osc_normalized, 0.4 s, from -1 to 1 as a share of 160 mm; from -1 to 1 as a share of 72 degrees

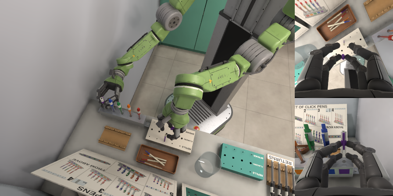R 661 -108 86, 82 58 -1, 58 -82 1, 7, tips 19 -11 146, 18 12 146, -18 11 146, -18 -11 146. L 525 179 143, 17 1 -98, 2 -100 0, 21, tips 19 19 147, 18 -17 147, -18 -14 150, -18 10 149. Base. Camera 745 354 833, -29 -42 -86, -80 59 -2

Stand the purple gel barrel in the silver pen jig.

[0.001, 0.000, -0.008, 0.000, 0.000, 0.000, 1.00, 0.000, 0.000, 0.000, 0.000, -0.006, 0.000, 0.000, 0.000, 0.000, 0.000, 0.000, 0.000, -0.005, -0.005, -0.040, -0.002, 0.003, 0.006, 0.67, 0.000, 0.000, 0.000, 0.000, 0.000, 0.000, 0.000, 0.000, 0.000, 0.000, 0.000, 0.000, 0.000, 0.000, 0.000]
